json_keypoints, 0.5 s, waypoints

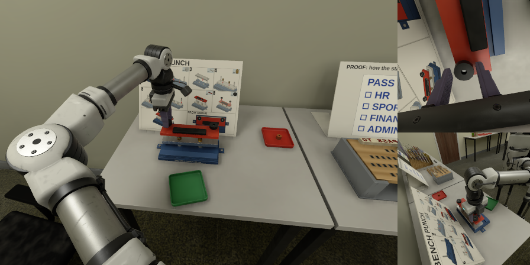R 793 165 114, 0 -1 -100, -100 4 0, 39. Base. Head 5 40. Camera 255 7 516, 76 6 -64, 8 -100 0
{"arm": {"points": [792.7, 165.7, 233.9, 822.1, 163.9, 113.9, 763.3, 166.1, 113.9]}, "base": [0.0, 0.0, 0.000], "head": [0.080, 0.699]}

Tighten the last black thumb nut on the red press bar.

{"arm": {"points": [791.9, 166.0, 234.0, 804.2, 191.9, 113.8, 781.1, 137.8, 114.2]}, "base": [0.0, 0.1, 0.000], "head": [0.079, 0.699]}
